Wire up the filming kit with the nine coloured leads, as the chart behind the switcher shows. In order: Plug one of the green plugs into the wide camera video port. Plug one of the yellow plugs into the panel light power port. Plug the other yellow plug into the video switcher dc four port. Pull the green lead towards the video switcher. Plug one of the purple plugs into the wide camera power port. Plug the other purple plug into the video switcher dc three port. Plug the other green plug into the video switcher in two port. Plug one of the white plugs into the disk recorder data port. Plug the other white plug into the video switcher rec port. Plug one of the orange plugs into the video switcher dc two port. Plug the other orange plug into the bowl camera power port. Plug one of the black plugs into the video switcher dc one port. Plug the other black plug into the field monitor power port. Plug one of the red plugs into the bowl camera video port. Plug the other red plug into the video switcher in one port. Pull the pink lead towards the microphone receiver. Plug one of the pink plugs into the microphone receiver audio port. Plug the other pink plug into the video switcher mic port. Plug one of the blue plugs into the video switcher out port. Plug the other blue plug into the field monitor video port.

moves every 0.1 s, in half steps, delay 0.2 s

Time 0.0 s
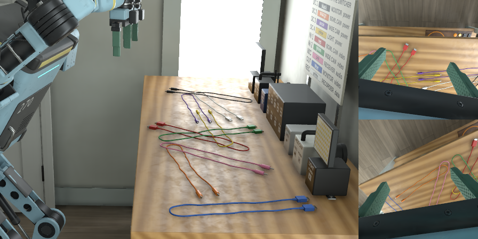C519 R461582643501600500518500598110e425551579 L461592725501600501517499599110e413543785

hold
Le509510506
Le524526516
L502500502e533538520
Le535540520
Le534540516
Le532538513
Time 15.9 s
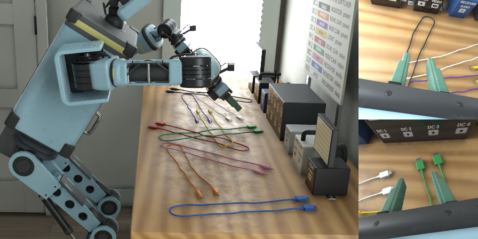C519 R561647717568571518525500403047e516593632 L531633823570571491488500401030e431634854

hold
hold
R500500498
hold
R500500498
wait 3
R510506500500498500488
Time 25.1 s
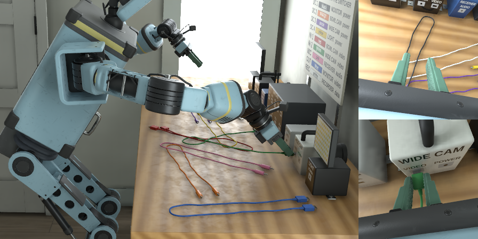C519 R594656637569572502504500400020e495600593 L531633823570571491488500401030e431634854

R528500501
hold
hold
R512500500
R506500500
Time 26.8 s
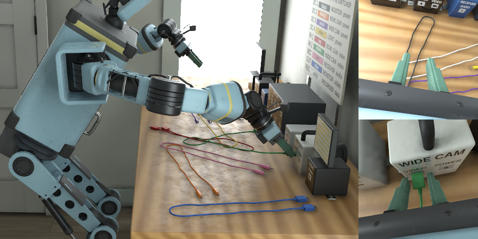C519 R596656637570571502504500400032e495601593 L531633823570571491488500401030e431634854

R468466503
R454450506500496500500
R447438530500486500506e469470475
R445432566500472500500e481466485
R450436598500458500500e494474496
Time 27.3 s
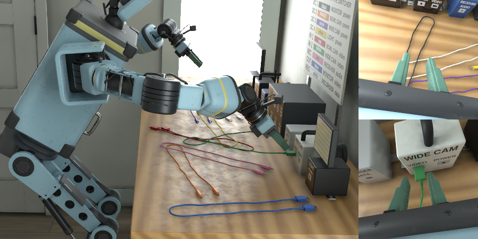C519 R589650637570571503505500400032e491598589 L531633823570571491488500401030e431634854

R451452616500450502500e506478510
R453468624502448500500e517484517
R453486628502446500500e525490525
R451496630502444500500e533494531
R449500630500444500500e538496540
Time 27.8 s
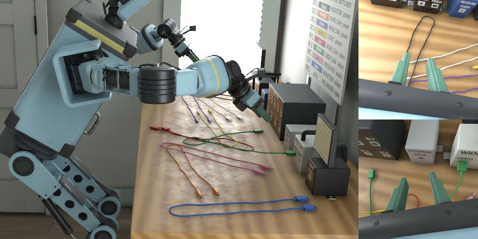C519 R575635663564571529541500409038e490592589 L531633823570571491488500401030e431634854

R449496628502444498500e540498544
R447504628502444500500e546502554
R447498628502444500500
R447500626500446500500
R445504626500444500500
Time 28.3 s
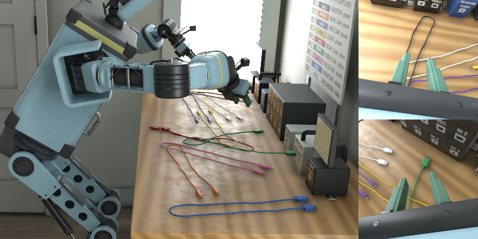C519 R562635698541571557581500441038e500590600 L531633823570571491488500401030e431634854

R445506624502444500500
R449514614502448500500
R454526600502454498500e535530584
R465534579502464498500e525530571
R474538557500474500500
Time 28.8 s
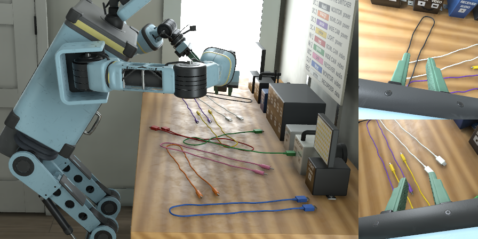C519 R547636731508571570599501488038e513597621 L531633823570571491488500401030e431634854

R482538537500482500500
R491530520
R496522508500496500500
hold
hold
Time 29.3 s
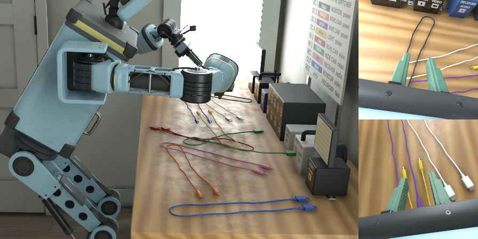C519 R540646745492571570599500511038e517605635 L531633823570571491488500401030e431634854

hold
hold
hold
R502502498
hold
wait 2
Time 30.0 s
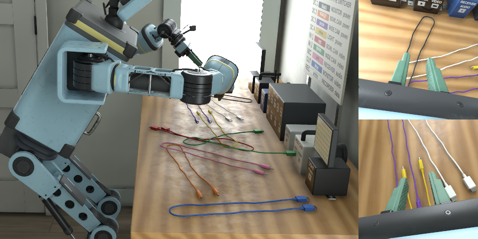C519 R541647745492571570599500511038e517605635 L531633823570571491488500401030e431634854

R499508512500500500488
R499518524500498500500
R498530538
R500540548502496498500
R498548552502496498500
R498552548500496500500
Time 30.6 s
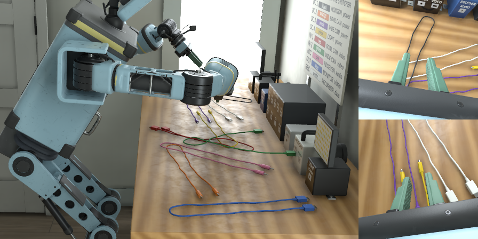C519 R540651749491571570599500512026e518607639 L531633823570571491488500401030e431634854

R498548536
R499542524
R499528512
R500518506
hold
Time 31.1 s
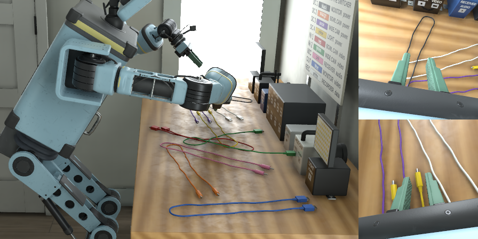C519 R540663760489571570599500515026e518616651 L531633823570571491488500401030e431634854

hold
hold
R500502500500500500474
hold
hold
hold
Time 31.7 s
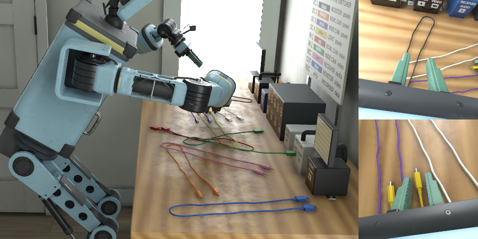C519 R540666761490570570599500515018e517617652 L531633823570571491488500401030e431634854

hold
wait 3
R498486496
R501466488
R505442480
R505426470
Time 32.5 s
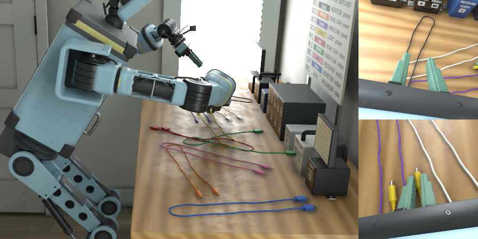C519 R540664760489571570599500515011e517616651 L531633823570571491488500401030e431634854

R510404456500506500500e502438452
R512392442500512500500e497428436
R515390433500516500500e491430432
R517394429500520502500e485436431
R521394427500522500500e479432433
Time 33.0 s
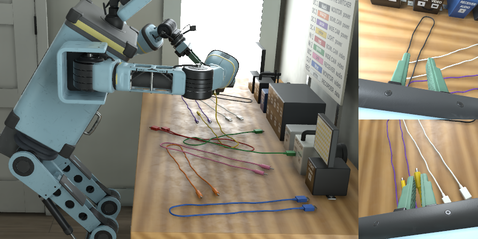C519 R542640749494570571600499509011e518603640 L531633823570571491487500401030e431634854

R519398425500522500500e475442435
R522408415500526500500e467446431
R524430401498530502500
R529460387500534502500
R531480375500538500500
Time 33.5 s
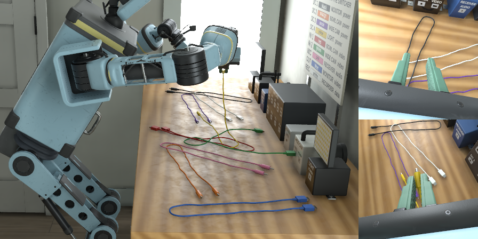C519 R548612725512570570599500483011e509584617 L531633823570571491487500401030e431634854

R531500371500538500500
R532500369498538500500
R531502369498540500500e437502427
R531500369500540500500e435504433
R531500369500540500500e436508441
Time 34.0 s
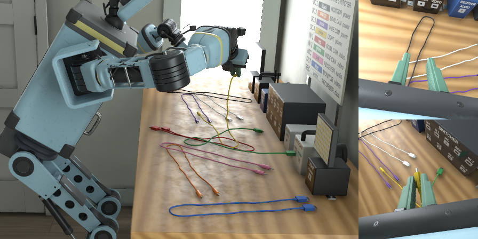C519 R557610690536570561586500449011e494584594 L531633823570571491487500401030e431634854

R531502369498538502500e442510452
R531498369498538500500e444508458
R532500367498540500500
R530500365500540500500
R530502365500540500500
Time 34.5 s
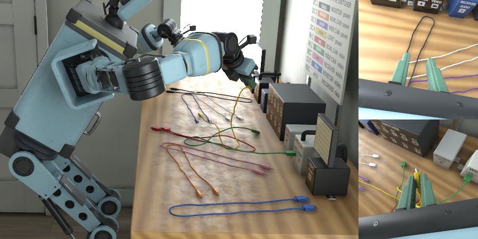C519 R565610655556570544562500422011e478587581 L531633823570571491487500401030e431634854

R530504367500540500500
R527514371498538500500
R525542381498534500500e469514485
R522574397500530500500
R520594405500528500500
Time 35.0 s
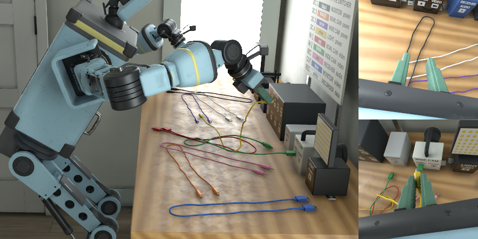C519 R572612623567570524534500406011e469591576 L531633823570571491488500401030e431634854

R518604415500526500500
R517604421498524500500
R521602427498522500500
R534592445500516500500
R547578468500510498500e545510518
